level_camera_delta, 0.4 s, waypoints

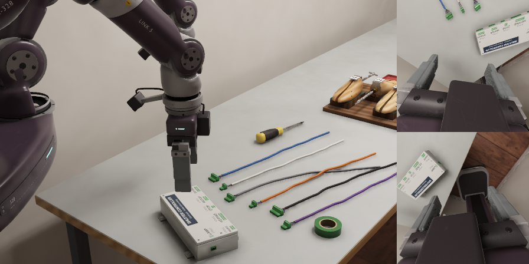R -41 501 898, 0 100 0, -10 0 -100, 94. L -54 512 1258, 0 100 0, -10 0 -100, 94. Camera 769, -2 43 90, 100 4 0

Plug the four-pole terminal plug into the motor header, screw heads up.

R499500500 L509514497501493498476
